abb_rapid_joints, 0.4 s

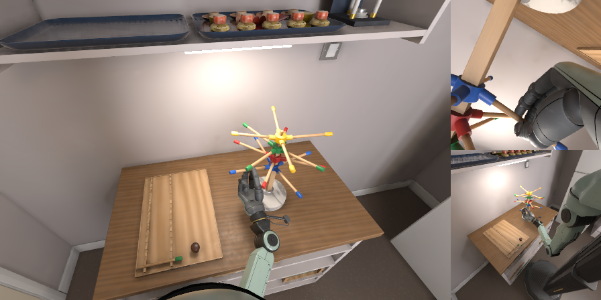R joints 37 -3 94 115 -44 83, 603 -219 218, 59 -6 80, 79 23 -57, 5, tips 19 41 148, 31 66 150, 8 65 150, -14 52 68. Torso joints 696. Base. Head -11 43. Camera 112 -16 821, 72 -14 -68, -19 -98 0
MoveAbsJ [36.7,-3.0,93.6,114.9,-44.5,83.3], vmax, fine, tool0;
g_MoveTo 5.3;
Set_thumb [19.3,41.3,148.2];
Set_index [30.7,66.0,149.7];
Set_middle [8.2,65.4,150.1];
Set_ring [-13.6,51.6,67.7];
Set_torso [695.6];
Set_base [0.0,0.0,0.0];
Set_head [-11.0,43.1];

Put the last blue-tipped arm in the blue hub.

MoveAbsJ [37.0,-2.7,93.2,114.7,-44.8,83.5], vmax, fine, tool0;
g_MoveTo 0.0;
Set_thumb [19.5,51.3,145.3];
Set_index [30.2,61.9,148.4];
Set_middle [7.2,60.5,147.1];
Set_ring [-13.6,50.8,68.2];
